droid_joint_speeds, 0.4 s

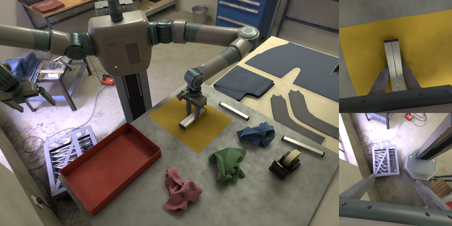R joints -15 120 18 120 -53 94 -145, 350 -439 221, -37 0 -93, 0 100 0, 128. L joints 96 57 -106 130 -95 79 14, 459 272 23, 0 0 -100, -86 -50 0, 41. Torso joints 660. Base. Camera 1181 0 887, -67 14 -73, 25 97 -5

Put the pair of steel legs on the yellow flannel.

[0.00, 0.00, 0.00, 0.00, 0.00, 0.00, 0.00, 0.00, -0.02, -0.01, -0.01, 0.00, -0.02, -0.01, 0.01, 0.76, 0.000, 0.000, 0.000, 0.000]
